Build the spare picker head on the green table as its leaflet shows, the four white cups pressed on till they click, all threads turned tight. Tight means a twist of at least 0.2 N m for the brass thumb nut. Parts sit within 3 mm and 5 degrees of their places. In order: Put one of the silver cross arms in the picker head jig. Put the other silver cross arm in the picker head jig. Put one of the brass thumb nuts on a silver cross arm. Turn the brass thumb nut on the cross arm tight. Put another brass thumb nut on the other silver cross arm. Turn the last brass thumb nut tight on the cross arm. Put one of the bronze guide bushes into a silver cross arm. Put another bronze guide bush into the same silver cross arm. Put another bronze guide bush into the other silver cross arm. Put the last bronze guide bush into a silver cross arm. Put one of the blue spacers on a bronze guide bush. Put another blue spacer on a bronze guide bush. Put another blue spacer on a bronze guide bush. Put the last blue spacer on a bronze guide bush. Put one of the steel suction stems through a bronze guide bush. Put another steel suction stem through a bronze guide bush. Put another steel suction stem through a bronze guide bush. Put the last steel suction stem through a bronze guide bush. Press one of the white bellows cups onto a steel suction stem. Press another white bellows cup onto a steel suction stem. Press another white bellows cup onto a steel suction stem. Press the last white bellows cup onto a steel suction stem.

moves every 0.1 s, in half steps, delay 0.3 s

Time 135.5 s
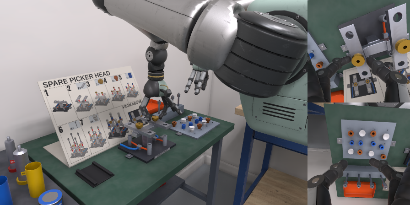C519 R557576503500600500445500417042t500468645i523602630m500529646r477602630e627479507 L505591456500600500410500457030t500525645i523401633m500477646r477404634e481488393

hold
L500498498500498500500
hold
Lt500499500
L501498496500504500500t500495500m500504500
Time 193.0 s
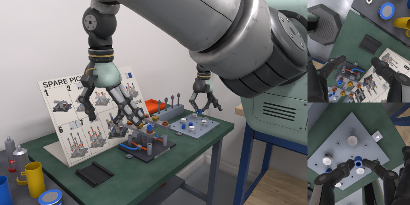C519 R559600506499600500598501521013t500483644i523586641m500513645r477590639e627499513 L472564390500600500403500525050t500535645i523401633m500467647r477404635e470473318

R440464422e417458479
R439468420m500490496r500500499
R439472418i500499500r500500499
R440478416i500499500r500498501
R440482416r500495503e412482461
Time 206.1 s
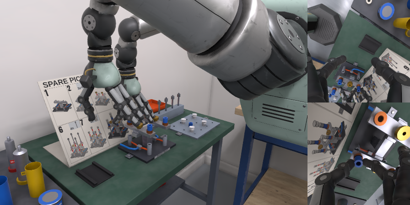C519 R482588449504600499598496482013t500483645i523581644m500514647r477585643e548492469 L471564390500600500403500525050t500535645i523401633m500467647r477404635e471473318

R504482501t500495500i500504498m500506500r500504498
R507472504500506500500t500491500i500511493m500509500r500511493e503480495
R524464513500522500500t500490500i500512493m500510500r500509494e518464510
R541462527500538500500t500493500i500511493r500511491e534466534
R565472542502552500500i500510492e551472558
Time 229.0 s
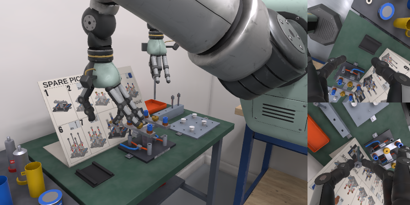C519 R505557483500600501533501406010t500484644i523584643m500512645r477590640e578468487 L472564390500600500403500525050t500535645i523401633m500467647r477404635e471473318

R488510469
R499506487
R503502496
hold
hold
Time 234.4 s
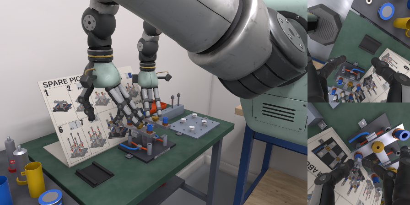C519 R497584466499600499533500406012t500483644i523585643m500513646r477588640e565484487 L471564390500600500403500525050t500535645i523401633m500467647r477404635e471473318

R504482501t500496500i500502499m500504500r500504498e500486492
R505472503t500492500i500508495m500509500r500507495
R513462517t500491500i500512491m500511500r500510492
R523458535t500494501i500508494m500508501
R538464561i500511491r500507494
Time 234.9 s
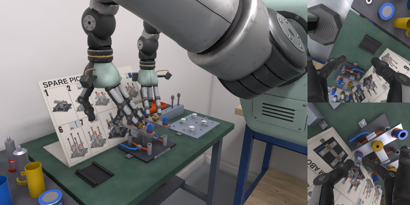C519 R497582466499600499533500406018t500480644i523586642m500516646r477590640e565482486 L471564390500600500403500525050t500535645i523401633m500467647r477404635e471473318

R547476577t500499500i500511491r500505495
R550484586i500509492m500501500r500504497
R551490588500500498500i500507494
R551496588i500504496e544496523
R551500588e545496521
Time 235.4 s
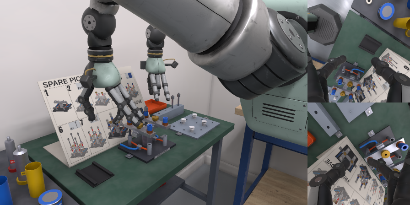C519 R506573480498600499533500406034t500473645i523598634m500525647r477601631e576477492 L472564390500600500403500525050t500535645i523401633m500467647r477404635e471473318

R552504586
R552506586
R551508588
R549512588502500498500
R548516585e526528522
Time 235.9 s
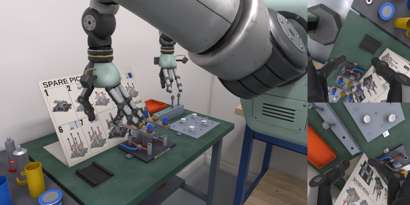C519 R519574504499600499534499406035t500473645i523602629m500526647r477603629e590477499 L472564390500600500403500525050t500535645i523401633m500467647r477404635e471473318

R550520584
R546524575
R538524563
R526524542e505532513
R514522521
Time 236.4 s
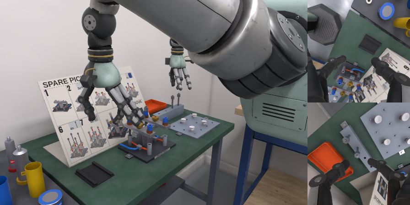C519 R532578528500600499534499406035t500473645i523602629m500526647r477602629e600482505 L472564390500600500403500525050t500535645i523401633m500467647r477404635e471473318

R507512507
R502502500
hold
hold
hold
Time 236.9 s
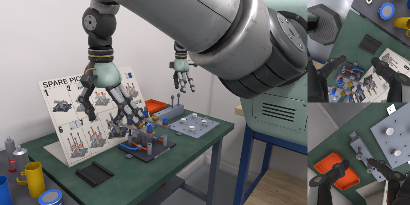C519 R537584537500600500534500406035t500473645i523602629m500526647r477602629e602488508 L472564390500600500403500525050t500535645i523401633m500467647r477404635e471473318

hold
R500498498
R498498498
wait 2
R503498496
hold
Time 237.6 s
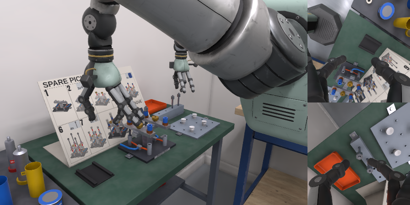C519 R537584537500600500534500406035t500473645i523602629m500526647r477602629e602488508 L472564390500600500403500525050t500535645i523401633m500467647r477404635e471473318

R502506498t500503500m500497500
R503522496t500507500m500493500
R505534497500502500500t500510500m500490500
R505536497t500511500m500489500
R502524498t500502500i500500501m500496499
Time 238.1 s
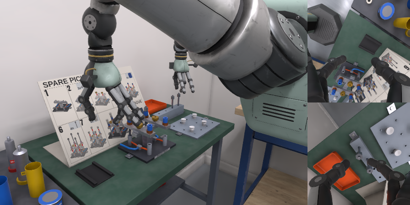C519 R537585536500600500534500406032t500474645i523602629m500524647r477602629e602488508 L472564390500600500403500525050t500535645i523401633m500467647r477404635e471473318

R502512498t500506498i500497503m500491497r500498502
Rt500502500i500501500m500498500r500500499
Rt500501500m500500501
Rt500504499i500499501m500495498r500500499
Rt500508497i500495504m500487495r500498502
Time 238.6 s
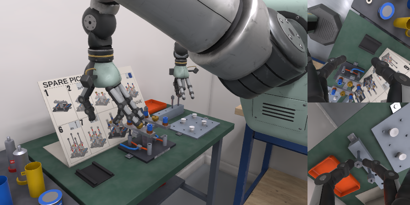C519 R537592536500600500533500406013t500483644i523601630m500513646r477602630e602492509 L472564390500600500403500525050t500535645i523401633m500467647r477404635e471473318

R500490498t500510496i500493506m500485493r500496503
R500476498i500493505m500486494r500495504
R503460496t500510496i500494505m500486494r500494504
R503452496i500493505r500494504
R502448498i500493504r500495503
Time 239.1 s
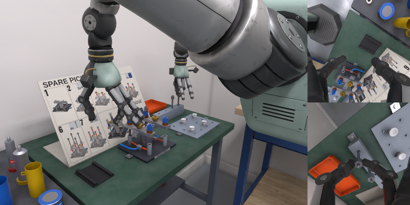C519 R537591536500600500533500406011t500484644i523597634m500513646r477596635e602492509 L472564390500600500403500525050t500535645i523401633m500467647r477404635e471473318

R502446498i500495503r500494504
R499440494i500495503r500494504
R497432483i500494503
R494430462i500495503r500498501
R489438436e496460481
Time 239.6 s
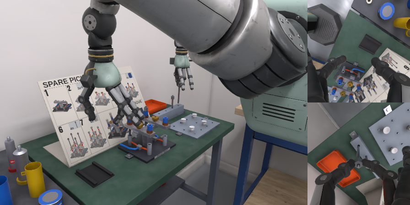C519 R537577536500600500533500406010t500484644i523587641m500513646r477587641e604486508 L472564390500600500403500525050t500535645i523401633m500467647r477404635e471473318

R482450417i500497501e491452474
R479458406e489458475
R479470404r500499500e485474483
R479476404i500498501e482472480
R479480404i500498501r500498501e477468473
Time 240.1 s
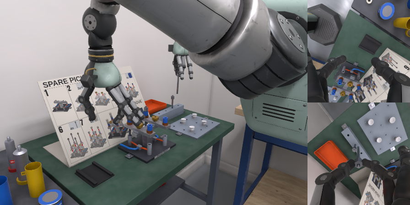C519 R534562523500600500533500406010t500484644i523582644m500513646r477584643e605475503 L472564390500600500403500525050t500535645i523401633m500467647r477404635e471473318

R477482401r500497501e472474476
R478484399e470484479
R480488400500498500500
R479492402r500497501
R479496402
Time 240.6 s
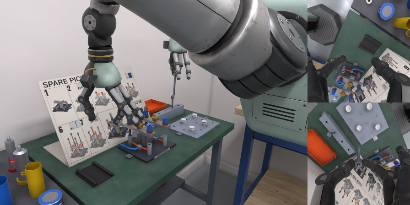C519 R527556494500600500533500405010t500484644i523578645m500513646r477581644e601467497 L472564390500600500403500525050t500535645i523401633m500467647r477404635e471473318

R477498401
R477500401e451494471
R481506406e451496470
R482510417e452502474
R489514436e461508482
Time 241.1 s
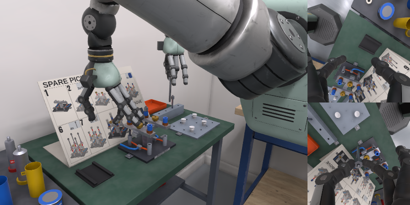C519 R520554467500600501533501406010t500484644i523578645m500513646r477578645e590464491 L472564390500600500403500525050t500535645i523401633m500467647r477404635e471473318

R494518460e472510488
R498514479
hold
hold
R504498501
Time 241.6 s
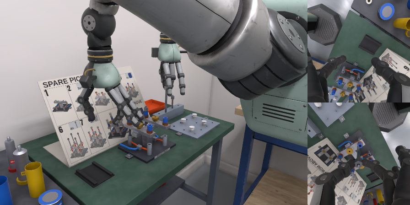C519 R516558449500600501533501406010t500484644i523578645m500513646r477578645e579465485 L471564390500600500403500525050t500535645i523401633m500467647r477404635e471473318

hold
hold
hold
R504500503
hold
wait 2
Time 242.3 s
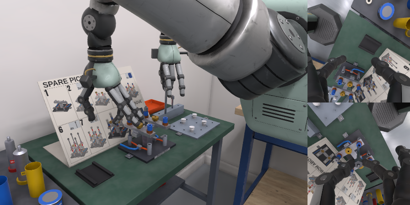C519 R516559449500600500534500406010t500484644i523578645m500513646r477578645e578465484 L471564390500600500403500525050t500535645i523401633m500467647r477404635e471473318

R504500499498498500500
R504504499
R504506499498500502500
R504508499
R504508501498500502500
R504508501
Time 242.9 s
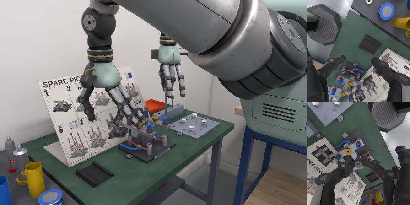C519 R516560449500600499534499406010t500484644i523578645m500513646r477578645e578466485 L471564390500600500403500525050t500535645i523401633m500467647r477404635e471473318

R504508499
R502508498
R502508498
R504510499
R504510501
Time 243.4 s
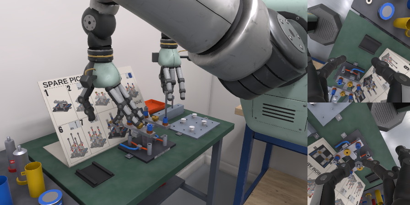C519 R516562449500600498534498406010t500484644i523578645m500513646r477578645e578467487 L471564390500600500403500525050t500535645i523401633m500467647r477404635e471473318

R504510501
R502510498
R502510498
R504510501
R504508501
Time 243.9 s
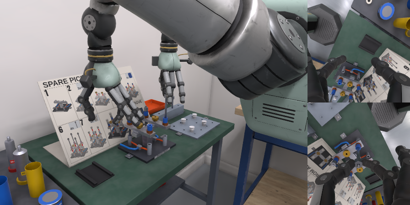C519 R516565449500600498534498406010t500484644i523578645m500513646r477578645e577469487 L471564390500600500403500525050t500535645i523401633m500467647r477404635e471473318

R504506501
hold
hold
hold
hold
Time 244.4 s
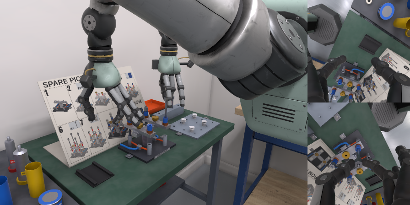C519 R516568449500600498534498406010t500484644i523578645m500513646r477578645e576471488 L471564390500600500403500525050t500535645i523401633m500467647r477404635e471473318

R502510500
R502522500
R502530498
R504532499
R504534501
R502530500e489514502
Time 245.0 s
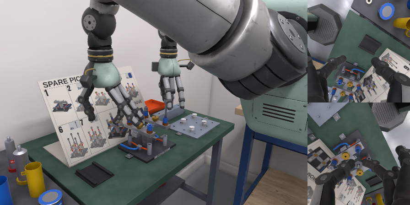C519 R516571449500600498534498406010t500484644i523578645m500513646r477578645e575472488 L472564390500600500403500525050t500535645i523401633m500467647r477404635e471473318

R502526500e490512500
R504522499e491514502
R504516499e495512503
R504514501e494510501
R504514501e495510503
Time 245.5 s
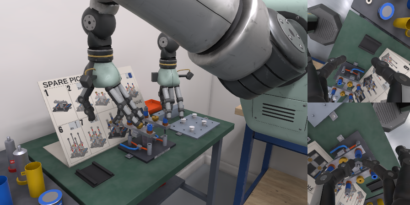C519 R516579449500600498534498406010t500484644i523578645m500513646r477578645e572477489 L471564390500600500403500525050t500535645i523401633m500467647r477404635e471473318

R502512500e495510503
Re498506502
hold
R504498501
hold
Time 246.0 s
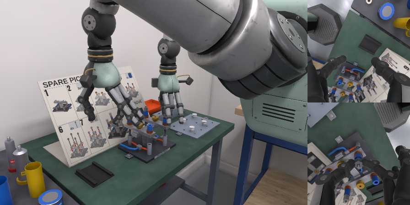C519 R516584449500600498534498406010t500484644i523578645m500513646r477578645e571479489 L471564390500600500403500525050t500535645i523401633m500467647r477404635e471473318

Rt500507498m500489496
Rt500502500m500496499
Rt500499500m500501500
hold
Rt500499499
Rm500500499
R502494498t500497500m500502500
R502484500t500493500i500508496m500508500r500508496
R504472503500504500500t500490501i500515491m500511501r500516491
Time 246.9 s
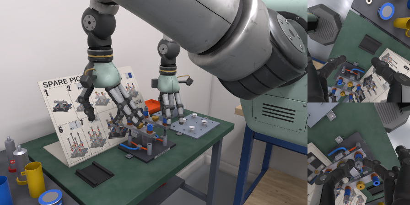C519 R516584449500600498534498406014t500483644i523578645m500515646r477578645e571479489 L471564390500600500403500525050t500535645i523401633m500467647r477404635e471473318

R507458516500512500500t500492500i500516491r500517491
R509450535500520500500t500495500i500515490r500513492
R514456560500530500500t500498500i500510492m500502500r500510492
R518468583500536500500r500505496e550490527
R517480595500536500500i500504496r500506495e550496527
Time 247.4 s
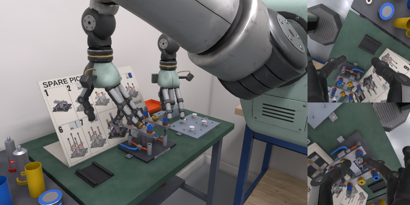C519 R516580449500600498532498405029t500476645i523588640m500523646r477588640e574477490 L471564390500600500403500525050t500535645i523401633m500467647r477404635e471473318

R519490598500536498500i500504497e544504525
R519496598500538498500e539510527
R519500598502536500500e536512524
R518506600502536500500i500504496e530516521
R519510598502536500500e523520519
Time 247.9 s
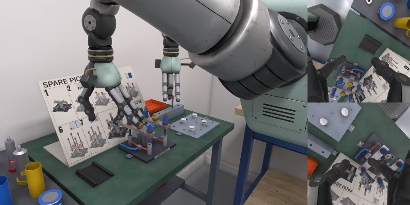C519 R520571472500600498499498400035t500473645i523597634m500526647r477601631e587475497 L472564390500600500403500525050t500535645i523401633m500467647r477404635e471473318

R519514598502538500500i500504497e517520518
R517516595502538500500i500502498e511520515
R518522593500536498500i500503497e506524511
R518524591500536498500e502526511
R516526583502534500500
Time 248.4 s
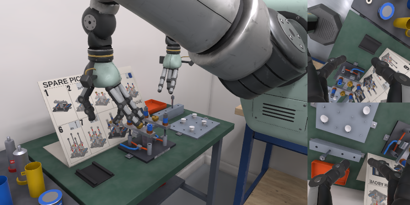C519 R524573499499600499464499407035t500473645i523600632m500526647r477602630e596479503 L472564390500600500403500525050t500535645i523401633m500467647r477404635e471473318

R513530568502528500500
R509528547502522500500
R505522524502514500500
R504512509
hold
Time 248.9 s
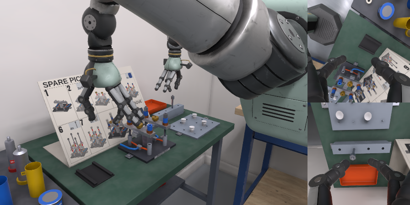C519 R528580521500600499438499421035t500473645i523602629m500526647r477602630e597486506 L472564390500600500403500525050t500535645i523401633m500467647r477404635e471473318

hold
hold
hold
R500498498
R499498496
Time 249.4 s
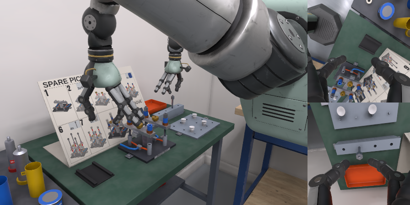C519 R529584527500600500432500427035t500473645i523602629m500526647r477602630e597488507 L472564390500600500403500525050t500535645i523401633m500467647r477404635e471473318

hold
hold
hold
R502514498500498500500t500503500m500496500
R502530498500496500500t500506500m500493500
R502536498500496500500t500509500m500490500
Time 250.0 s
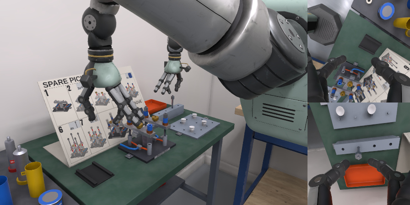C519 R528584526500600500432500427035t500473645i523602629m500526647r477602630e597488507 L472564390500600500403500525050t500535645i523401633m500467647r477404635e471473318

R502532498500496500500t500511500m500489500
R502518498t500501500m500497499
Rt500505499i500497503m500492497r500499501
Rt500502500i500501500m500498500r500500499
Rt500504500m500497501
